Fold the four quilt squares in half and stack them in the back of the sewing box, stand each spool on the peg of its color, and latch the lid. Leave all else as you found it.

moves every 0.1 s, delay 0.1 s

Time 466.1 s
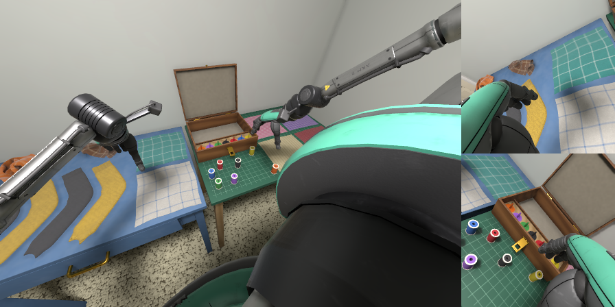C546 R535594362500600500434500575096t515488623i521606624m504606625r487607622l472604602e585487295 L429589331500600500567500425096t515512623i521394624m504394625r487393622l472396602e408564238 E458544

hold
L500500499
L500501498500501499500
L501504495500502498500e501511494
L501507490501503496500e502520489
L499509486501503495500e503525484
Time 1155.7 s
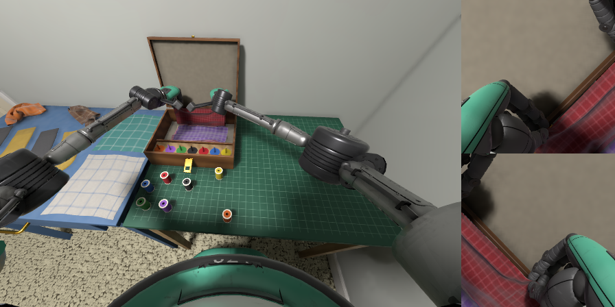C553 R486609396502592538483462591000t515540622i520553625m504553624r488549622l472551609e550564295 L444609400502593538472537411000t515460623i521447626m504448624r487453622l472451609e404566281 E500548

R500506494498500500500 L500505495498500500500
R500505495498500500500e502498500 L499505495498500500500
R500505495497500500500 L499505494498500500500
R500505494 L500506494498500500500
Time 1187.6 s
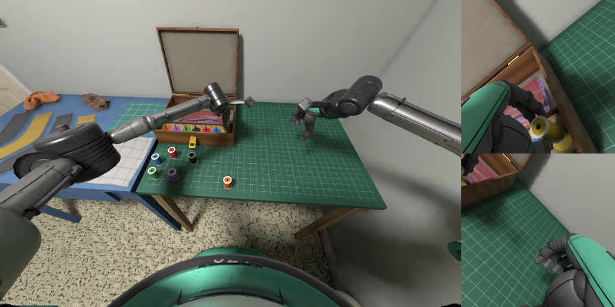C553 R560596347500600501488499599060t515509624i521584625m504585626r487585622l472587610e619552258 L495613377500600504495504400022t516474624i524436625m506438625r490457556l478458550e428561295 E500548

hold
hold
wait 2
L500500500
L500501499
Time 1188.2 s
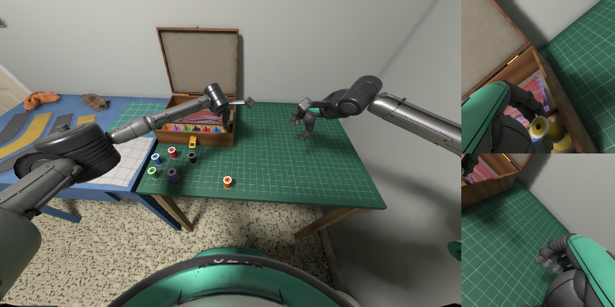C553 R560596347500600501488499599060t515509624i521584625m504585626r487585622l472587610e619552258 L496614377500600504495504400022t516474624i524436625m506438625r490457556l478458550e428561295 E500548

L500502499
L500502500
L501502500
L501503499
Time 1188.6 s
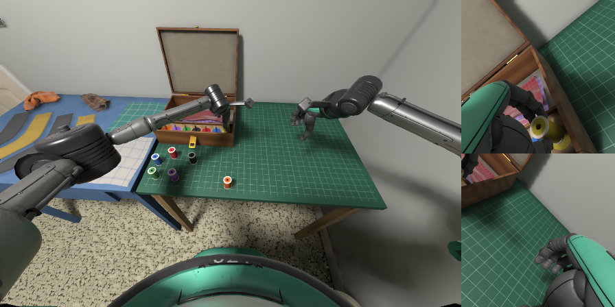C553 R560596347500600500488500599060t515509624i521584625m504585626r487585622l472587610e619552258 L496615377500600504495504400022t516474624i524436625m506438625r490457556l478458550e428561295 E500548

L500503499
L500503500
L500502500
L500502500
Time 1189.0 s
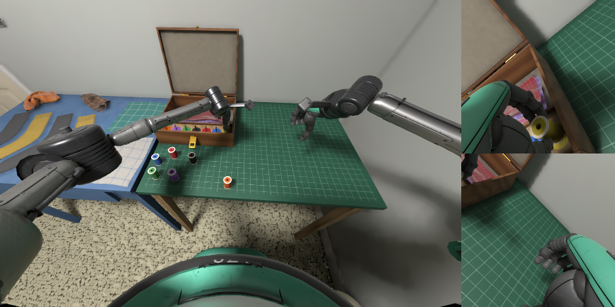C553 R560596347500600500488500599060t515509624i521584625m504585626r487585622l472587610e619552258 L496616377500600504495504400022t516474624i524436625m506438625r490457556l478458550e428562295 E500548

L500503500
L500503500
L500502500
L500503500
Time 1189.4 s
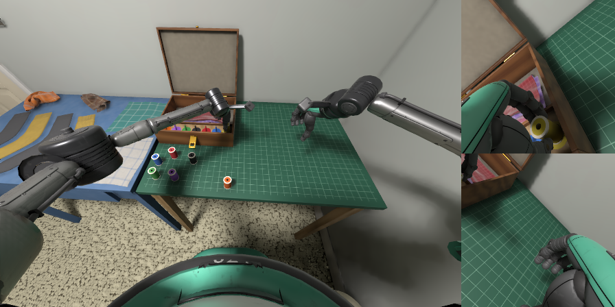C553 R560596347500600501488499599060t515509624i521584625m504585626r487585622l472587610e619552258 L496617377500600504495504400022t516474624i524436625m506438625r490457556l478458550e429562295 E500548

L500504500t501485496
L500500500t502482495i498510497m500506498
hold
L500500500i499511497
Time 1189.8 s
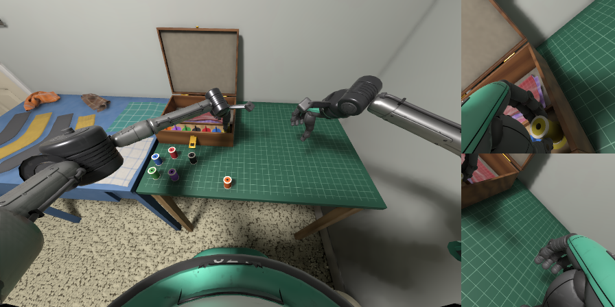C553 R560596347500600501488499599060t515509624i521584625m504585626r487585622l472587610e619552258 L496617377500600504495504400022t516474624i523436625m506438625r490457556l478458550e429562295 E500548

Li499511497
hold
hold
Lt501488497i499507498m500504498
Lt500497500i500502500m500501500
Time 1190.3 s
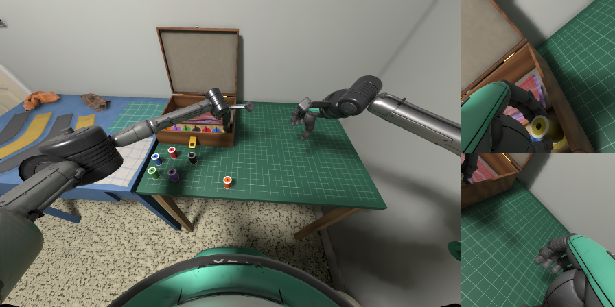C553 R560596347500600501488499599060t515509624i521584625m504585626r487585622l472587610e619552258 L496617377500600504495504400022t516474624i524436625m506438625r490457556l478458550e429562295 E500548

Lt500501500i500499500m500499500
Lt500501500i500498500m500499500
Lt500502500i500498500m500498500
Lt500502500i500498500m500497500
Lt500506500i500493500m500490500r500501502l500501501
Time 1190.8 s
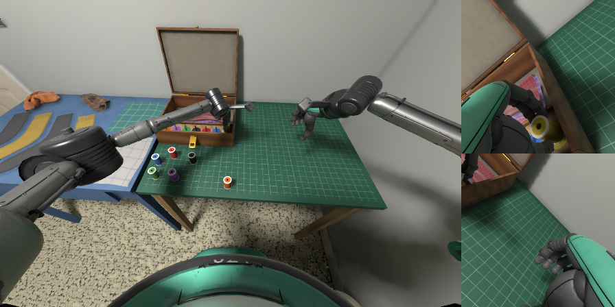C553 R560596347500600500488500599060t515509624i521584625m504585626r487585622l472587610e619552258 L496617377500600504495504400027t516476625i525433626m506435625r490457556l478458550e429562295 E500548

Lt500504500i499494500m500492500r500504503l501502505
Lt500502500r500502506l500501504
Lr500501504l501502504
Lr500500503l500501504
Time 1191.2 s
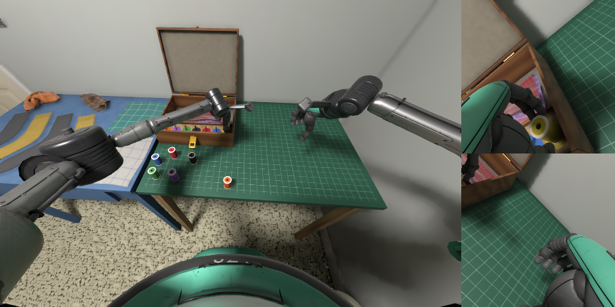C553 R560596347500600501488499599060t515509624i521584625m504585626r487585622l472587610e619552258 L496617377500600504495504400038t515480625i524427626m506427625r490460561l478460555e429562295 E500548

Lr500500502l501501504
Lr500500502l500499503
Lr500500502l500500502
Lr500500502l500500501
Lr500500502
